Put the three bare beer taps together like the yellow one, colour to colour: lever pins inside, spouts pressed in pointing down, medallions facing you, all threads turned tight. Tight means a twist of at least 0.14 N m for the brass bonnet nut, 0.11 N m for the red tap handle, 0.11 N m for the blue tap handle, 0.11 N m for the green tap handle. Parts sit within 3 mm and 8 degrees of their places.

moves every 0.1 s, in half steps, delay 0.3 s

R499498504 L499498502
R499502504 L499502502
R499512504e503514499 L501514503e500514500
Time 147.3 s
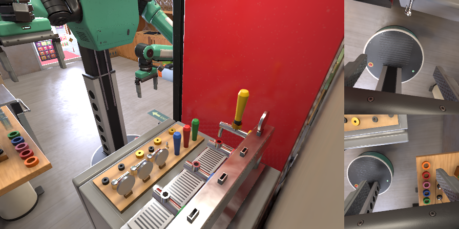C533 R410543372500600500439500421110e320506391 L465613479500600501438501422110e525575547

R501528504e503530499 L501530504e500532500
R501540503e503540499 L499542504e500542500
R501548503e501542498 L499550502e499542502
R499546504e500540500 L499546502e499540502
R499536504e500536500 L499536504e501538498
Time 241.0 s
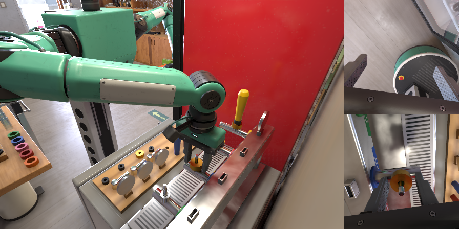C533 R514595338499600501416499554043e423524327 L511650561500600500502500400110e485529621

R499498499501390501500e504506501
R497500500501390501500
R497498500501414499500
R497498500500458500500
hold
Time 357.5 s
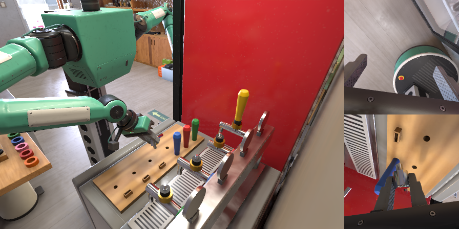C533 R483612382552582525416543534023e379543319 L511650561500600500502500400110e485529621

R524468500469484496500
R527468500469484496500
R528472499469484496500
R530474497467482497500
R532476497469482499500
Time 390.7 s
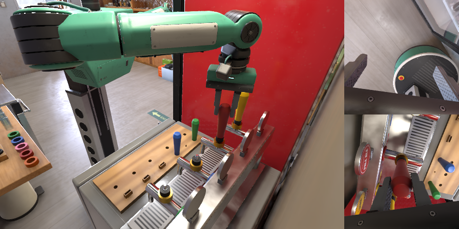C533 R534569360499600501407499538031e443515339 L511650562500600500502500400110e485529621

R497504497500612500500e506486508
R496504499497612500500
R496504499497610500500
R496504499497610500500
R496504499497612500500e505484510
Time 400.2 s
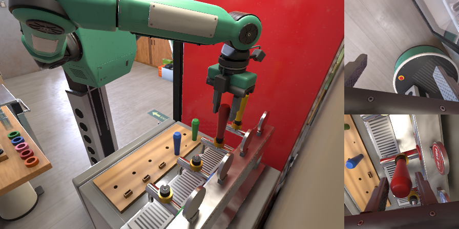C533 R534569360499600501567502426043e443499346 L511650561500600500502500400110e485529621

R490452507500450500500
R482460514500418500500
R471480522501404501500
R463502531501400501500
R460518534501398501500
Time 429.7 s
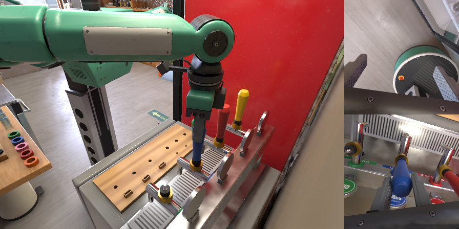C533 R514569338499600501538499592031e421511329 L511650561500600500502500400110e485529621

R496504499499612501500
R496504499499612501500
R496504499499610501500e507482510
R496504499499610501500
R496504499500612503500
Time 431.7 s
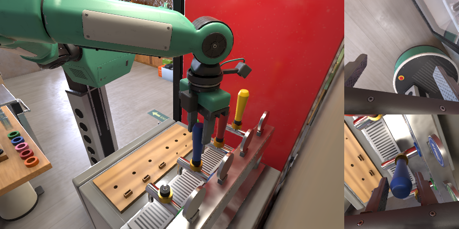C533 R514570338499600501558502419043e422502333 L511650561500600500502500400110e485529621

R497498500503388500500e503512497
R497498500501390499500
R497496500501390499500
R497498500500388500500
R497500500500388500500
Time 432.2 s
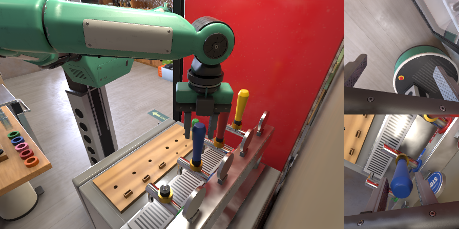C533 R514569338499600502600501508043e422506331 L511650561500600500502500400110e485529621

R497500500500388500500
R497498500501388499500e503510497
R497498500501390499500
R497496500501390499500
R497498500500388500500
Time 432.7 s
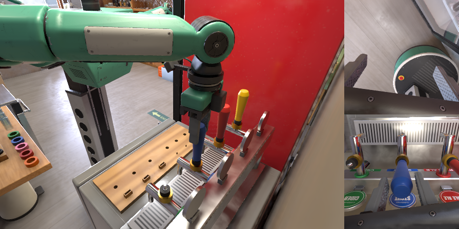C533 R514569338499600501543500590043e422511329 L511650561500600500502500400110e485529621

R497500500500388500500
R497498500500388500500e503508500
R497498500503390500500
R497498500503390500500
R497498500500388500500
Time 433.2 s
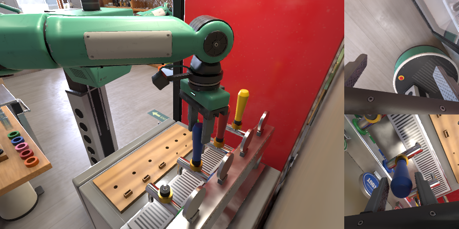C533 R514569338499600501444499583043e421514328 L511650561500600500502500400110e485529621

R499498499500388500500e506508500
R497498500500388500500
R497498500501390499500
R496500499503390500500e503508500
R496498499500414500500
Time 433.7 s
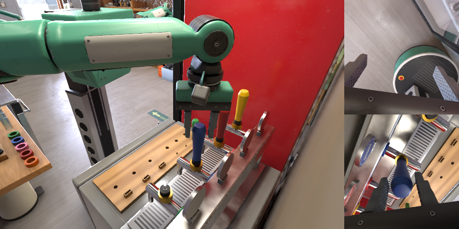C533 R514569338499600501400499493043e421517327 L511650561500600500502500400110e485529622

R497498500500456500500
hold
hold
R497500500500502500460
R497500500500502500460
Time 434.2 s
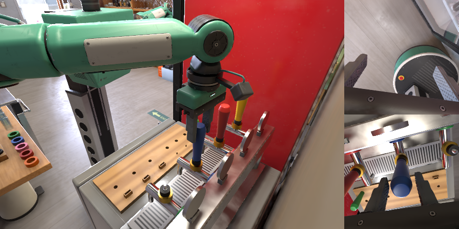C533 R514569338499600502429501429043e421519327 L511650561500600500502500400110e485529622

R497498500500500500468
hold
R497500500500524500500
R497500500499566499500
R497502500499596499500
R497502500500606500500e503490503
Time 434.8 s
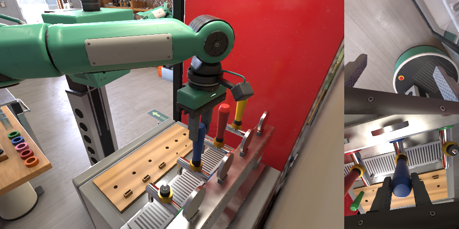C533 R514569338499600502429500430031e422519327 L511650561500600500502500400110e485529622

R497504500500608500500
R496504499499608501500
R496504499499606501500
R496504499499606501500e506488505
R496504499499608501500
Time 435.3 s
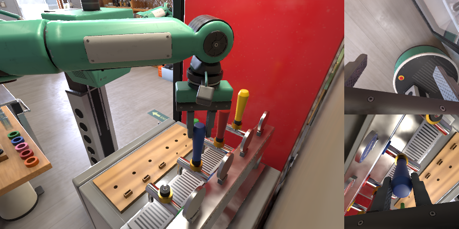C533 R514569338500600501400500505031e421517327 L511650561500600500502500400110e485529621

R496504499500608500500
R496504499500606500500
R496504499499606501500e506488505
R497504500499608501500
R497504500499608501500
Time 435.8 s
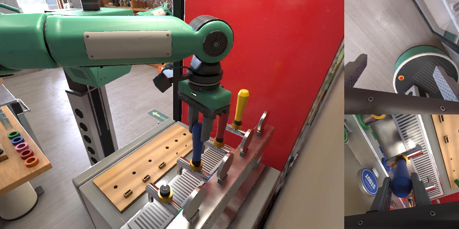C533 R514569338500600501450499587031e421514328 L511650561500600500502500400110e485529621

R496504499500606500500e503486506
R496504499500606500500
R496504499499606501500
R496504499499608501500
R496504499499608501500e505486507
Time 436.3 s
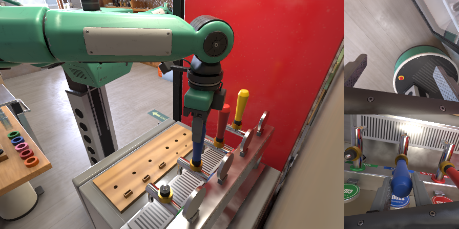C533 R514569338500600501546499589031e421511329 L511650561500600500502500400110e485529621

R496504499499606501500
R496504499500606503500
R496504499500608503500e507484510
R496504499500608503500
R496504499500606503500
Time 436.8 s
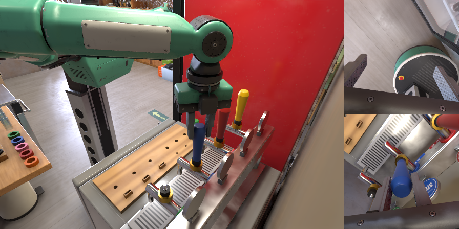C533 R514569338500600501600500509031e421507330 L511650561500600500502500400110e485529621

R496504499500592503500
R496504499500568503500
R496504499500544503500
R496502499500528500500
R496502499500516500500
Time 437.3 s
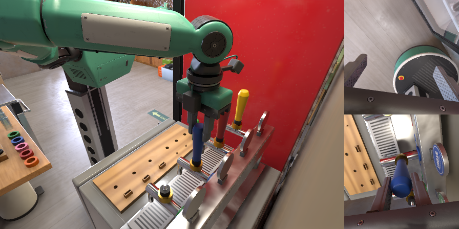C533 R514569338500600501565501424031e422503332 L511650561500600500502500400110e485529622

hold
hold
R496502499500486500500e504500501
R496502499500472500512
R499502499500476500500
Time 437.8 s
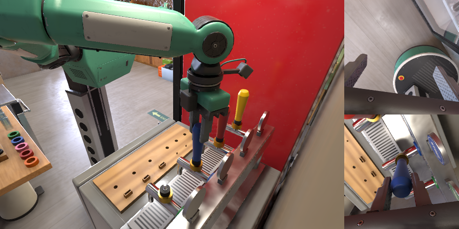C533 R514569338499600502548502412031e422502332 L511650561500600500502500400110e485529622

R499502499
hold
R496496502
R497478500
R497462500
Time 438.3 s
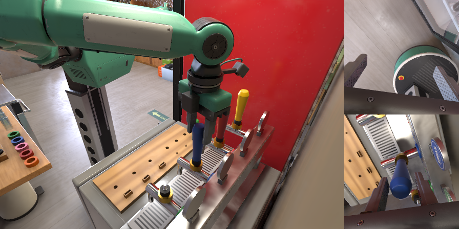C533 R514570338499600502559502420043e422503332 L511650561500600500502500400110e485529621

R497452500500492500500
R496452504500480500500
R500464521501456499500
R503482541501430499500
R504500558500410500500e519502506
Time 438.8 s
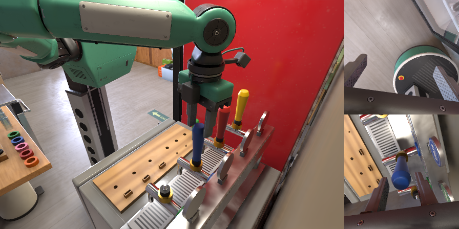C533 R514563338499600501561502421043e421501333 L511650561500600500502500400110e485529622

R504514566500400500500e521506506
R504520569500396500500
R504522566500394500500
R504524566503394500500
R504526566503396500500
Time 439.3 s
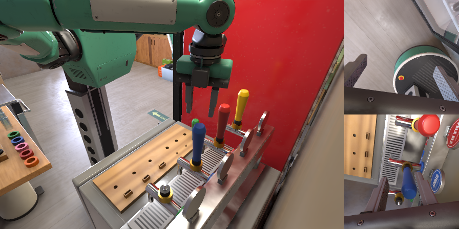C533 R515560350499600501597501477043e424500334 L511650561500600500502500400110e485529621

R504528566501396499500e531520507
R504528564501394499500e532516510
R504530564501394499500
R504530564501396499500
R503532562501396499500
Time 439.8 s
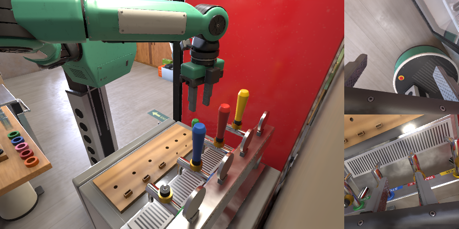C533 R517567368499600501573501569043e431506335 L511650561500600500502500400110e485529621

R503532562500394500500
R504534561500394500500e539524517
R504534561501396499500e538522518
R503538559503396500500e538528518
R504538558501396501500e541534521
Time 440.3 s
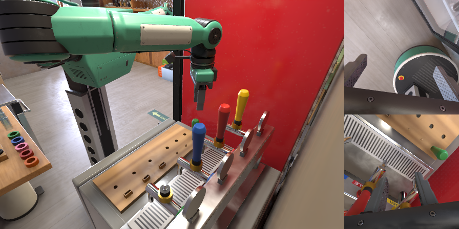C533 R519576385499600500482500598043e440512338 L511650561500600500502500400110e485529621

R504540558501394499500e539532522
R501544555501394499500
R501546552501394499500
R502550548501396499500
R502556537500396500500
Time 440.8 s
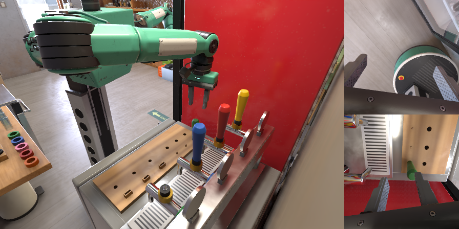C533 R521586401499600501408499539043e450519343 L511650561500600500502500400110e485529621

R500560527500400500500
R499558516501418499500e518532513
R497550506501442499500
R494528500500470500500
hold
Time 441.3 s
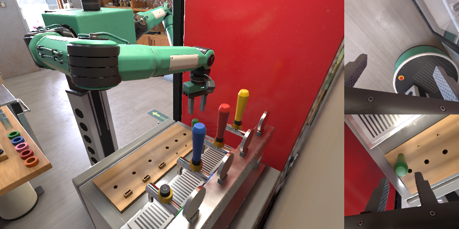C533 R522601413499600501416499446043e458530348 L511650561500600500502500400110e485529622

hold
hold
R499498499
R499508499
R497528497
R497542497
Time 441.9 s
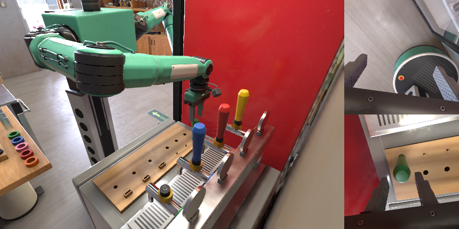C533 R522608414499600501434500425043e459533348 L511650561500600500502500400110e485529622

R497544497
R497532497
R497516500
hold
hold
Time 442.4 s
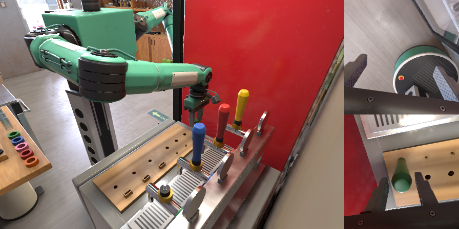C533 R522616414499600501433500425043e459538349 L511650561500600500502500400110e485529622

R497498497500498500460
R497498497500498500460
R499498499501500499460
R497498500501500499490
R497498500500500500490
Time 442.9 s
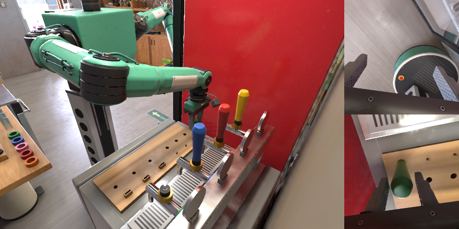C533 R522618414499600501434500425042e460539349 L511650561500600500502500400110e485529622

R497498500500500500490
hold
hold
hold
hold
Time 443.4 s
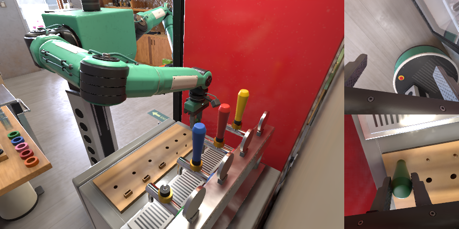C533 R522618414499600501434500425031e459539349 L511650561500600500502500400110e485529622

R499480499
R497462497
R494450489
R489446476
R484442453500498500500
R477440430500496500500
R475440415500496500500
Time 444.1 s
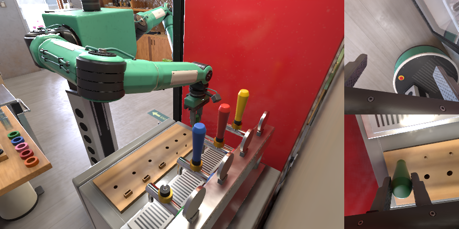C533 R522612413499600501434500425031e458536348 L511650561500600500502500400110e485529622

R474444413500496500500
R474446413500496500500e443474464
R472448412499494501500e438472464
R472450412
R472452412500496500500
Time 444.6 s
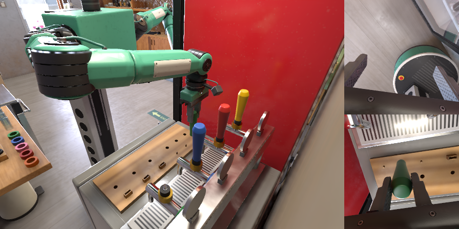C533 R517597394500600501436501423031e444528337 L511650561500600500502500400110e485529622

R472452409500496500500
R472452406500496500500
R472452409500496500500
R473454411500496500500e451488485
R472456409499496501500e454486488
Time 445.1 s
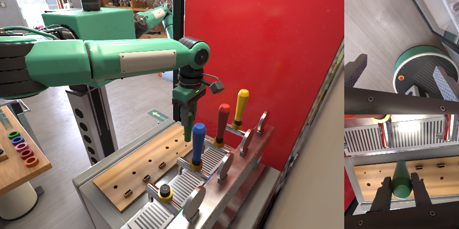C533 R510583371500600501440501420031e427523328 L511650561500600500502500400110e485529622

R471456408499496501500e460488490
R471456408499496499500
R471458408499496499500
R472460406500496500500
R473466408500496500500
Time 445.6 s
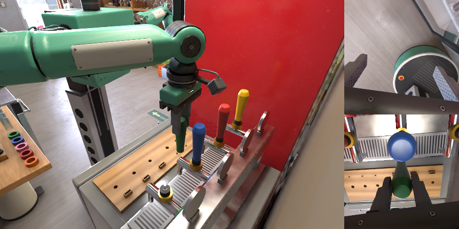C533 R503571346499600502443501418031e412521324 L511650561500600500502500400110e485529621

R474476416499496501500
R477488433
R484506458499498499500
R492520482499498499500
R497516494
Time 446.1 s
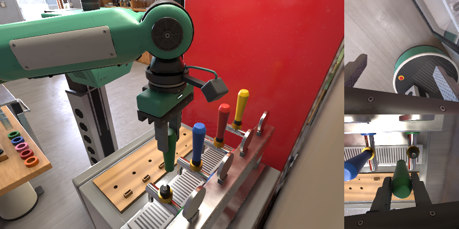C533 R496562321500600502447501415031e404520322 L511650561500600500502500400110e485529621

hold
hold
R497498503
hold
R499504501
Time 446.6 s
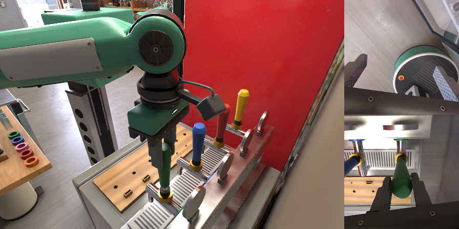C533 R494565315500600501448501415031e402522321 L511650561500600500502500400110e485529621

R499512501
R499516501e504496501
R499514501e504496501
R497506503e503502500
hold
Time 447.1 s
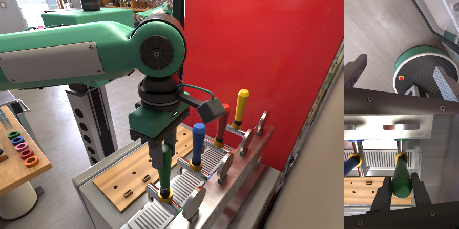C533 R494567315500600501448501415031e402523321 L511650561500600500502500400110e485529621

hold
R497500500501500501500
hold
R499500501500508500500
R496500502500546500500
